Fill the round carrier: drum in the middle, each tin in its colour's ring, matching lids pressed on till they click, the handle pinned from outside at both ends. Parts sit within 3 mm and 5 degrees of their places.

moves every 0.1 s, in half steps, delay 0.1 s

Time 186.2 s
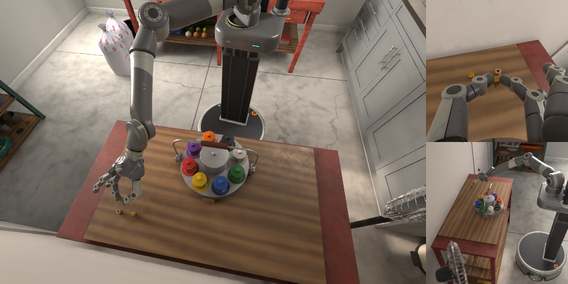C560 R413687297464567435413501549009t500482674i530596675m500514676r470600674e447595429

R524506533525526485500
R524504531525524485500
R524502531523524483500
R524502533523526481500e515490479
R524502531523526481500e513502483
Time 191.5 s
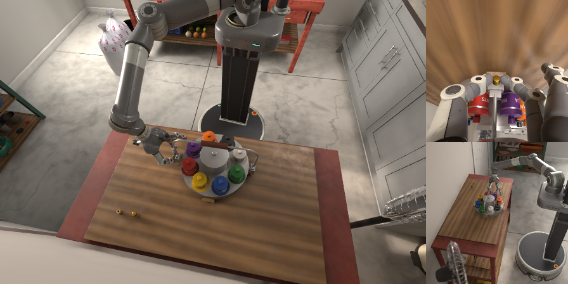C560 R454696344544589492517500599014t500479675i530595676m500516676r470595676e442604442

Rt500492500i500519490m500511501r500519490
Rt500492501i500520488m500512502r500520489
Rt500497501i500516489m500513503r500515490
Ri500513490m500504502r500509493
R490492503m500499501
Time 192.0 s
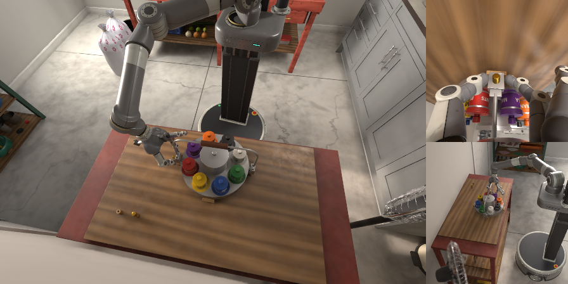C560 R455696344545589492517500599035t500471676i530618662m500529678r470615665e442604442

R474478505i500506495m500497500r500506495
R466474502500498502500
R472480496500492506500r500505496
R479488485503486512500i500501499r500505496e512490471
R481490475503482520500r500505496e518488457
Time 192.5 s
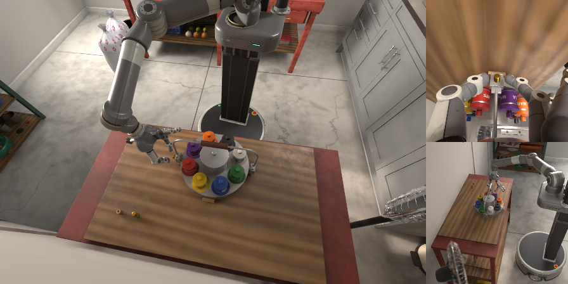C560 R447691343541591495511500599031t500472676i530624657m500526678r470620661e443601439

R482492469501478524500r500504496
R482494467501476526500r500503497
R484496467499474526500
R488496465497474526500
R488496465496474528500
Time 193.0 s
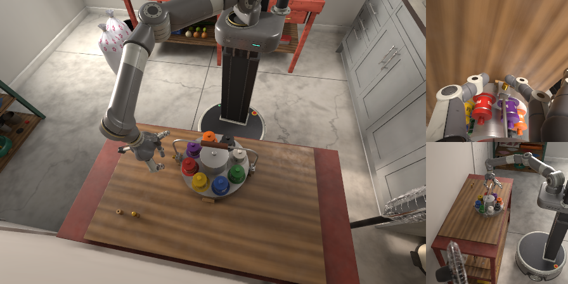C560 R442690333516599502485500599031t500472676i530625657m500526678r470624657e449597426

R488496465496476528500
R490494465493476526500
R490494465491474527500
R488496467491474527500
R488498465489474525500
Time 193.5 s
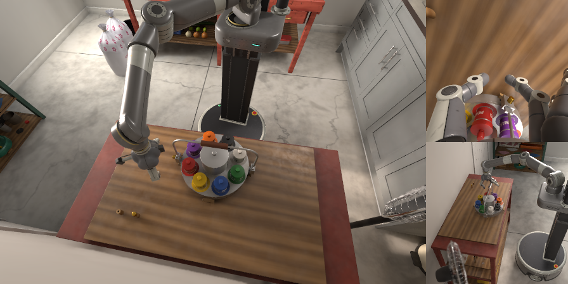C560 R438688324494600498463500593031t500472676i530625657m500526678r470624657e453593421

R490498465487474525500e498500502
R488496467487476525500e496498508
R488496469485476523500
R488496467485474521500
R488498469483474521500
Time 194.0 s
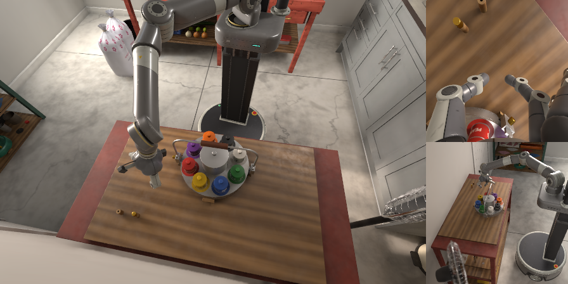C560 R434688314475595482442500581031t500472676i530625657m500526678r470624657e453593421

R486498469481474521500
R486500469481474519500
R486500469481474519500
R486500469479474517500
R488498469477474515500
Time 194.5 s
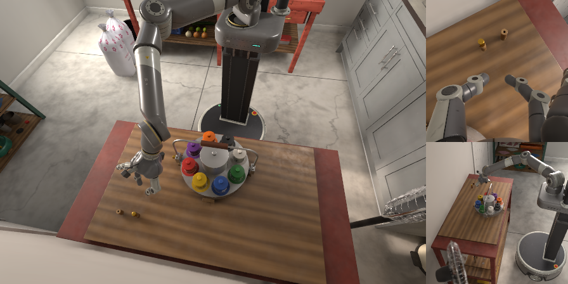C560 R430687304466585459423499564031t500472676i530625657m500526678r470625657e450594425

R486500469477474515500e481524527
R484500469477474515500
R486500469475474513500
R484498471475474511500
R484502471474474509500
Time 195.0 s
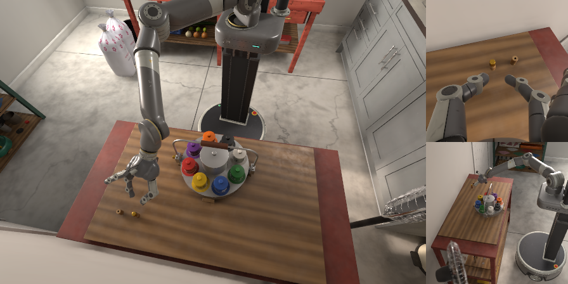C560 R426686295468569435410499543031t500472676i530625657m500526678r470625657e446600431

R484504469472474510500
R486504467472476508500
R488508469474476505500
R491510474476478505500
R495510480480484503500
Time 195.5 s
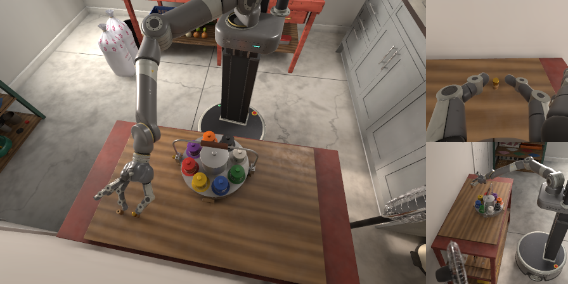C560 R423687285482550416402500521031t500472676i530625657m500526678r470625657e446613434

R497508490488490501500
R500504498494496500500
R500502500
hold
hold
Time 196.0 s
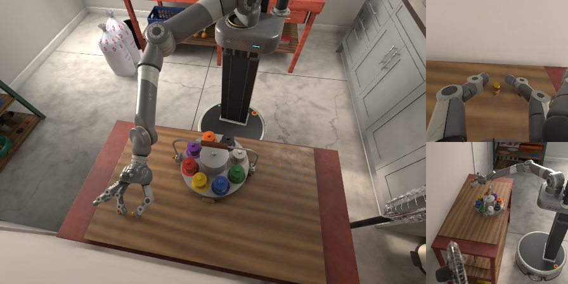C560 R423688284485545412401500517031t500472676i530625657m500526678r470625657e447618435

R500512500t500502500m500496499
R498526500t500510497i500496504m500484495r500496504
R498532500t500503499i500500501m500496499r500500501
R500530500t500511497i500495504m500484495r500495504
R500516500t500498502i500501499m500506503r500502498
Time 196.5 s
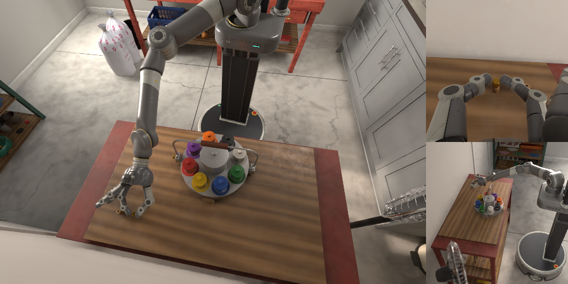C560 R423695284485545412401500517013t500479674i530620661m500515675r470620661e449623434

Ri500503497
Rt500495502i500503497m500509503r500503497
Rt500502501i500504496m500498501r500504496
Rt500505500i500504496
hold
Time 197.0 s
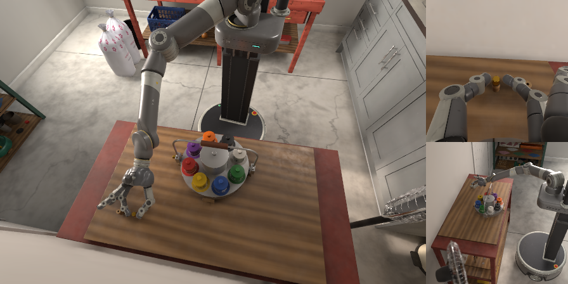C560 R423695284485545412401500517017t500479676i530619662m500518678r470620662e449623434

R500500500t500506500m500494500
Rt500505500m500494500
Rt500501500m500499500
Rt500510496i500503497m500485493r500503497
Rt500520491i500499500m500470484r500499500
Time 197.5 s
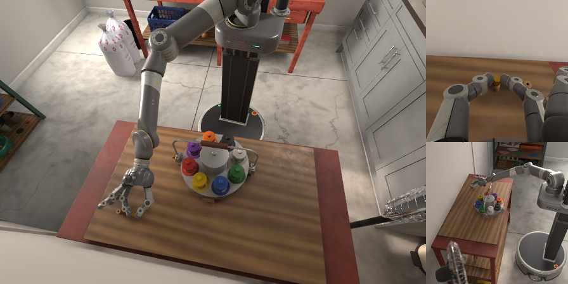C560 R423695284485545412401500517010t500482676i530619662m500515678r470619662e449623434

R500496500t500527486i500496503m500460476r500496503
R500480502i500495504m500462477r500495504
R500462502t500526487i500496503m500461478r500496503
R506456502502498500500i500497502m500461477r500497502
R514460501504494500500
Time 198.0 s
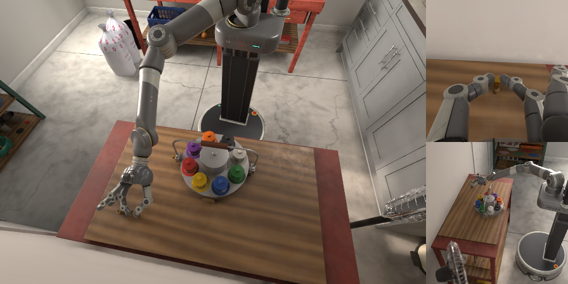C560 R423688284485545412401500516008t500484675i530609669m500515678r470609669e447617435

R534468504510490499500
R552474507516484497500i500501499r500501499
R561480509520482497500
R563484508522480499500
R565486508522480501500
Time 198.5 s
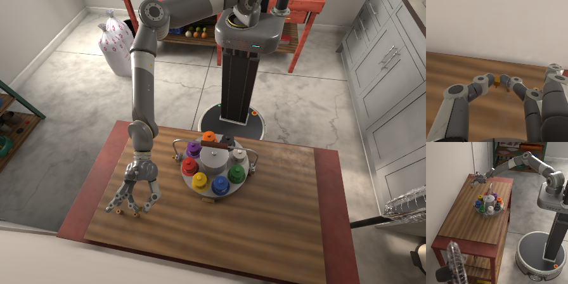C560 R437682286498557418400500502008t500484675i530604673m500515678r470604673e450589425

R573484510524478501500
R583484511528474500500
R587482511528474504500
R587484511528472506500
R587486511528472506500
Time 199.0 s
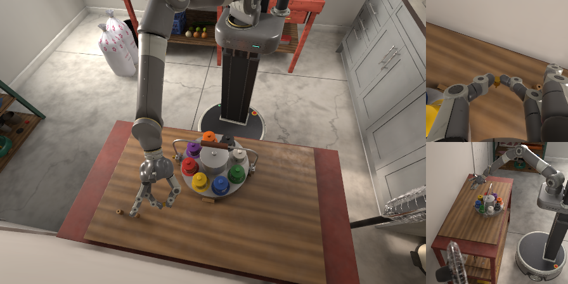C560 R460679290514575435402500479008t500484675i530603673m500515678r470603673e474563407

R589484509528474506500
R593484509529474508500
R595484509529472510500
R595484509527472513500
R595484507527472513500
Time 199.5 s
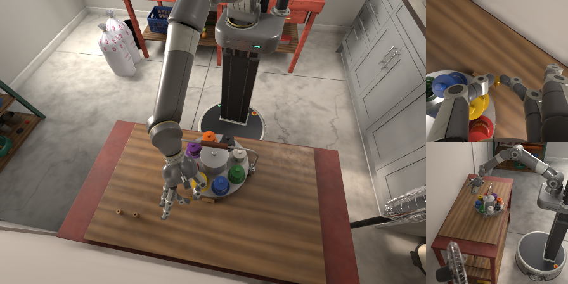C560 R484675293520589459410499456008t500484675i530603673m500515678r470603673e499555396

R595484507527472513500
R595488511525472515500
R593492513523472517500
R591498515523472517500
R589506515521472519500
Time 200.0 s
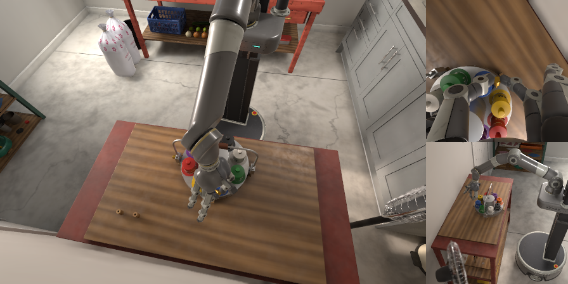C560 R509672297514598484425500434008t500484675i530603673m500515678r470603673e521554391

R587514519521472521500
R586522525519472521500
R586528527517474521500
R584532529517474521500
R584536533515472523500
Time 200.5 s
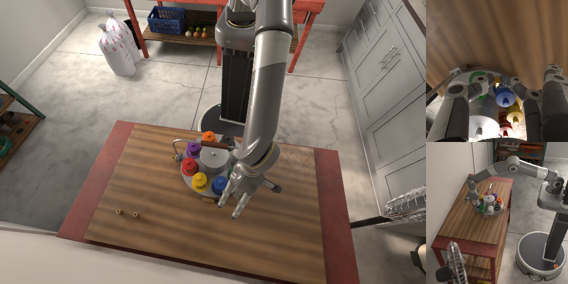C560 R534679305494600503446500416008t500484675i530603673m500515678r470603673e542560388

R582540535515472523500
R582540539513474523500
R576542542511474525500
R571540544509474526500
R557538549509474526500
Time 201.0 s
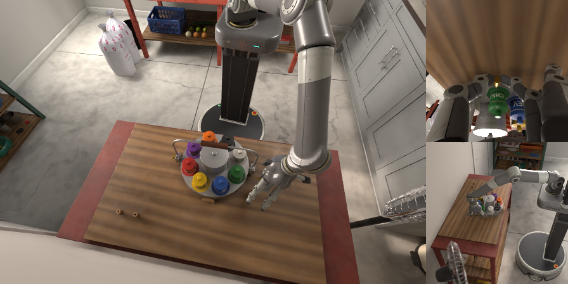C560 R553689315472595510467500406008t500484675i530603673m500515678r470603673e565568391

R539536550507474524500
R519530545505480520500
R504518534503486514500
R499510520502492508500
hold
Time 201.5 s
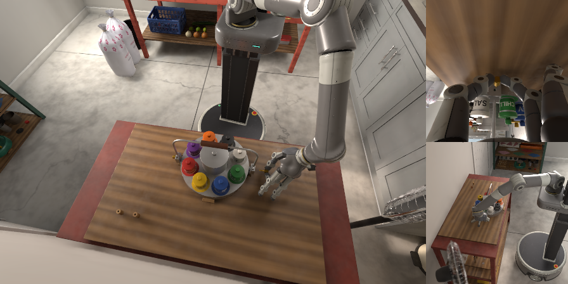C560 R558696326455589507483500401008t500484675i530603673m500515678r470603673e578571396

hold
hold
R492502504
R484504505
R480502505
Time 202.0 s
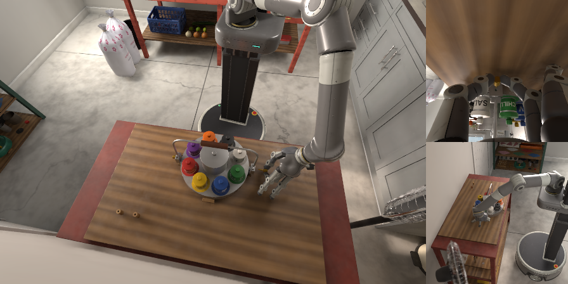C560 R556696326455589508483500401008t500484675i530603673m500515678r470603673e577571396

R480500503
R480498503
R480498503
hold
hold
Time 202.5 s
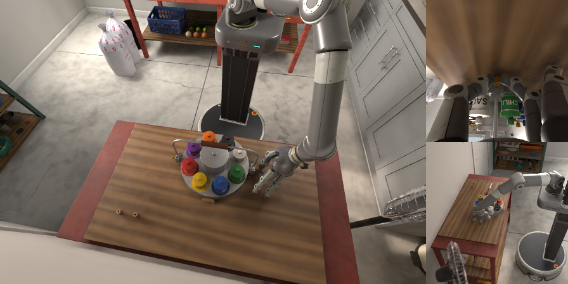C560 R551696327455589508483500401008t500484675i530603673m500515678r470603673e576569395

R500500502
hold
R498500500
R488500503
R480500505
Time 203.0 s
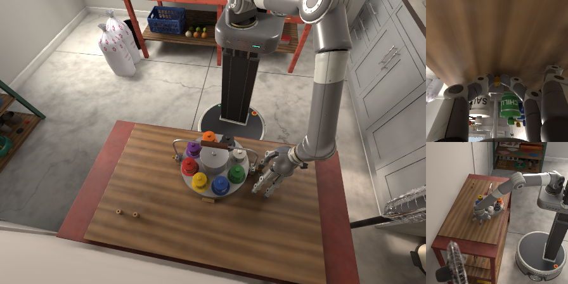C560 R550696327455589508483500401008t500484675i530603673m500515678r470603673e575569395

R478498505
R480500503
R488500503
hold
hold
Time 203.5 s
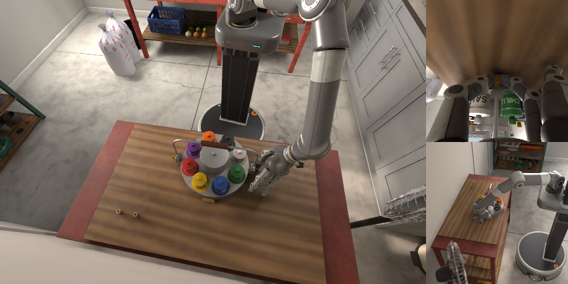C560 R547696328455589507484500401008t500484675i530603673m500515678r470603673e574567395

Rt500513495i500502499m500478491r500502499
Rt500501500i500501500m500499500r500501500
Rt500498500m500501500
Rt500497500m500502500
Rt500496499i500499501m500503499r500499501
Rt500492500i500506496m500508500r500506496
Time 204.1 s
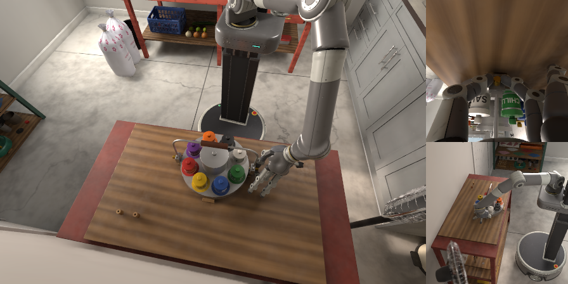C560 R547696328455589507484500401014t500480675i530604673m500517677r470604673e574567395

Rt500490500i500513491m500511500r500513491
Rt500493500i500511492m500512501r500511492
Rt500497501i500511492m500511502r500511492
Ri500510492m500505501r500510492
R508494498t500498500i500509493r500509493
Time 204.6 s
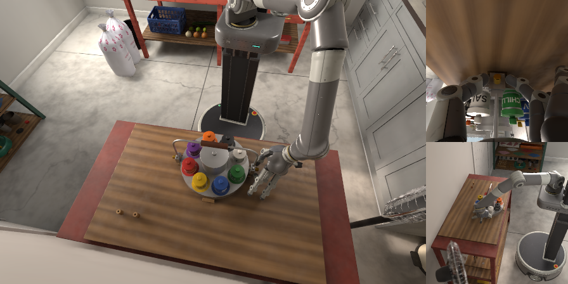C560 R546696328455589508483500401034t500472676i530619662m500529678r470619662e574567395

R522482495t500498500m500499500
R532468494500500498500i500503497r500503497
R534458494500500496500
R526446497498500492500i500503497r500503497
R512430499497500484500i500504496r500504496
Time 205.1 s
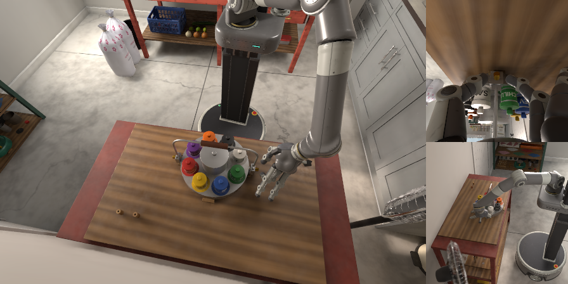C560 R554687327458591507483500401035t500470676i530622660m500528678r470622660e574561398

R498420500497500478500
R490420501497500476500
R486432503497502480500
R488450503499502484500i500503497
R492470502499500490500
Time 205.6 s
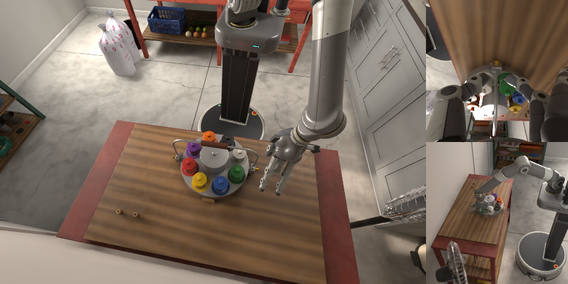C560 R552667327477597503483499401035t500470676i530622660m500528678r470622660e562542403

R496488500
Ri500505496
hold
Ri500504497
Ri500501499
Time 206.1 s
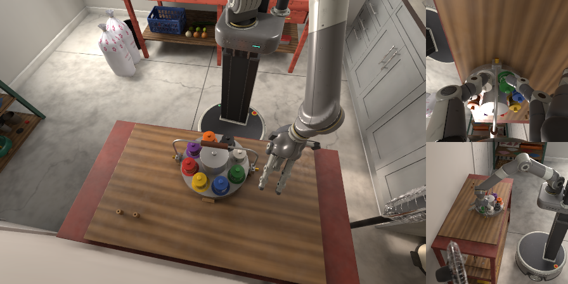C560 R552666327478597503483499401035t500470676i530625656m500528678r470622660e561540404

hold
hold
hold
hold
hold
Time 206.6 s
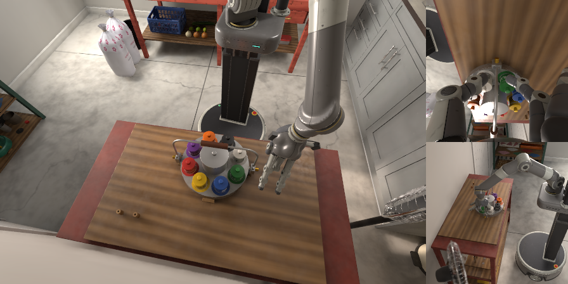C560 R552666327477597503483499401035t500470676i530623658m500528678r470622660e561540404

hold
hold
hold
hold
hold
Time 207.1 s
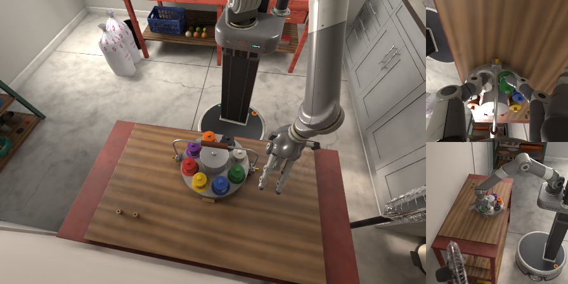C560 R552666327477597503483499401035t500470676i530623658m500528678r470622660e561540404

done
